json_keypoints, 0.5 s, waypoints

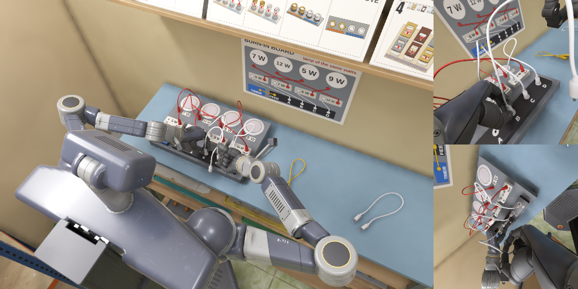R 388 -47 251, 16 98 7, 20 4 -98, 0, tips 18 38 107, 21 51 108, 6 45 63, -10 43 56, -22 42 51. L 441 55 85, 0 -27 -96, -92 38 -11, 1, tips 16 -37 124, 24 -58 126, 6 -49 123, -10 -43 56, -22 -42 51. Base. Camera -112 -419 1202, 44 33 -83, 47 -88 -9
{"right": {"points": [369.1, -164.9, 242.0, 386.2, -47.2, 260.7, 390.2, -46.4, 241.1], "thumb": [18.2, 38.2, 107.1], "index": [21.1, 51.2, 107.9], "middle": [6.5, 44.8, 62.8], "ring": [-9.9, 43.3, 55.8], "little": [-22.2, 41.7, 51.3]}, "left": {"points": [440.9, 87.5, 200.8, 431.4, 59.3, 84.0, 451.0, 51.1, 86.3], "thumb": [15.6, -37.1, 123.9], "index": [24.0, -58.0, 126.1], "middle": [6.2, -49.1, 123.4], "ring": [-10.0, -43.3, 55.7], "little": [-21.8, -41.8, 51.0]}, "base": [0.0, 0.0, 0.000]}

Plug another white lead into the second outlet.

{"right": {"points": [369.3, -164.9, 242.0, 386.3, -47.2, 260.7, 390.4, -46.4, 241.1], "thumb": [18.7, 46.9, 102.9], "index": [20.6, 44.8, 103.7], "middle": [6.5, 44.6, 63.0], "ring": [-10.0, 42.8, 55.8], "little": [-21.8, 41.7, 51.3]}, "left": {"points": [440.2, 87.3, 189.7, 431.2, 59.0, 73.0, 449.5, 51.3, 75.1], "thumb": [19.9, -56.5, 116.4], "index": [20.6, -39.8, 119.0], "middle": [5.5, -43.1, 119.7], "ring": [-10.1, -43.5, 55.5], "little": [-21.2, -40.9, 51.8]}}
